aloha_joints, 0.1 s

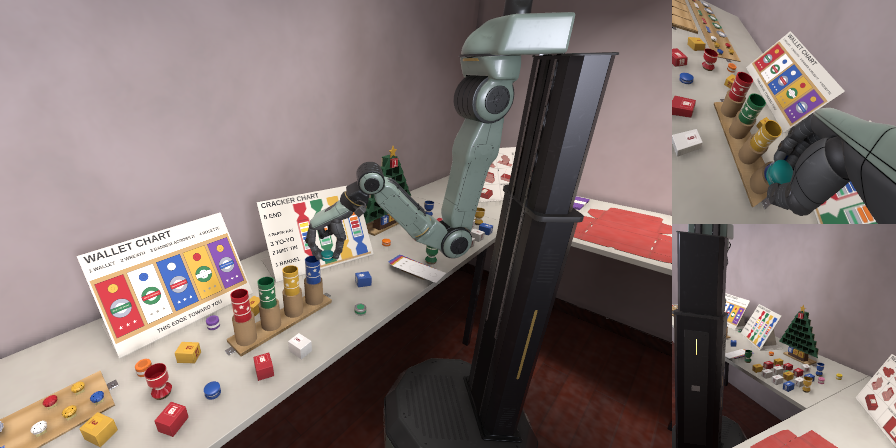R joints -18 0 136 -15 -101 18, 496 95 215, 0 0 -100, 99 -14 0, 30, tips 19 29 149, 31 77 150, 8 79 149, -14 52 67. Torso joints 699. Base. Camera 388 998 727, 8 -90 -42, -100 -8 -2
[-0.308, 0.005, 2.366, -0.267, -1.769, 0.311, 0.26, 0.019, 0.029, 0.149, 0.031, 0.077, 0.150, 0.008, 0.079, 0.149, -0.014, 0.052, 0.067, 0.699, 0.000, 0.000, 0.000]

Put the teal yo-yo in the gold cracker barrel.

[-0.306, 0.001, 2.374, -0.266, -1.769, 0.309, 0.13, 0.020, 0.040, 0.147, 0.030, 0.072, 0.149, 0.007, 0.075, 0.148, -0.014, 0.052, 0.067, 0.699, 0.022, 0.001, 0.051]
